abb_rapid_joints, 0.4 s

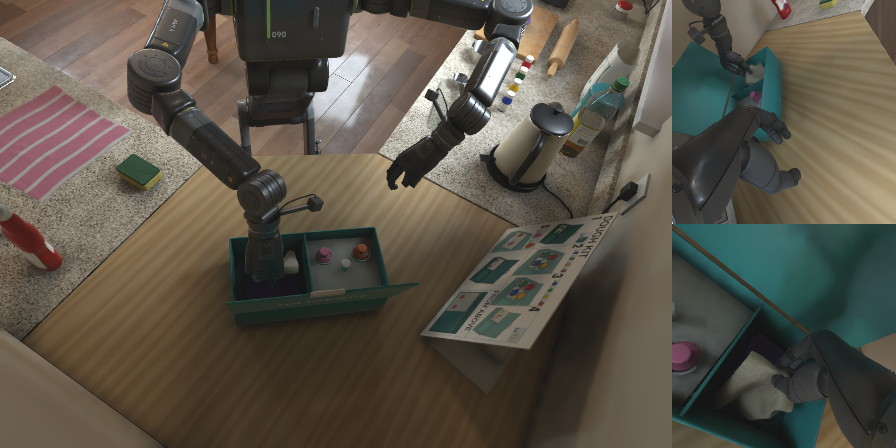R joints 92 21 -105 62 80 -62 50, 625 -136 98, -23 1 -97, 97 -7 -23, 0, tips 19 42 124, 24 55 127, 8 51 125, -11 43 56, -22 42 51. L joints 103 58 -112 100 121 -49 -45, 452 214 143, 0 0 -100, -29 96 0, 44, tips 15 -17 124, 24 -76 126, 6 -76 125, -10 -40 66, -22 -39 59. Torso joints 393. Base. Camera 1045 -199 988, -49 22 -85, 22 97 12
T_ROB_R: MoveAbsJ [92.1,20.9,-105.1,61.5,80.3,-61.9,49.8], vmax, fine, tool0;
T_ROB_R: g_MoveTo 0.0;
T_ROB_R: Set_thumb [19.5,41.8,123.5];
T_ROB_R: Set_index [24.4,54.6,126.7];
T_ROB_R: Set_middle [8.1,50.5,124.5];
T_ROB_R: Set_ring [-10.5,42.8,55.5];
T_ROB_R: Set_little [-22.1,42.0,50.8];
T_ROB_L: MoveAbsJ [102.9,58.4,-111.7,100.2,120.5,-49.1,-44.8], vmax, fine, tool0;
T_ROB_L: g_MoveTo 43.7;
T_ROB_L: Set_thumb [14.9,-17.3,124.4];
T_ROB_L: Set_index [23.9,-75.9,125.5];
T_ROB_L: Set_middle [6.4,-76.1,125.3];
T_ROB_L: Set_ring [-9.7,-40.1,66.0];
T_ROB_L: Set_little [-21.5,-39.4,59.3];
Set_torso [393.4];
Set_base [0.0,0.0,0.0];

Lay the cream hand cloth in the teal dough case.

T_ROB_R: MoveAbsJ [90.6,22.2,-107.4,65.3,71.0,-54.9,57.5], vmax, fine, tool0;
T_ROB_R: Set_thumb [18.4,67.5,111.2];
T_ROB_R: Set_index [19.8,36.9,119.2];
T_ROB_R: Set_middle [5.3,39.3,117.7];
T_ROB_R: Set_ring [-10.8,43.1,55.1];
T_ROB_R: Set_little [-21.3,41.1,51.6];
T_ROB_L: g_MoveTo 43.4;
T_ROB_L: Set_thumb [15.1,-17.8,124.5];
T_ROB_L: Set_index [23.8,-76.0,125.5];
T_ROB_L: Set_middle [6.3,-76.2,125.3];
T_ROB_L: Set_ring [-9.8,-40.1,66.2];
T_ROB_L: Set_little [-21.0,-39.0,58.8];
Set_base [-0.1,0.0,0.0];
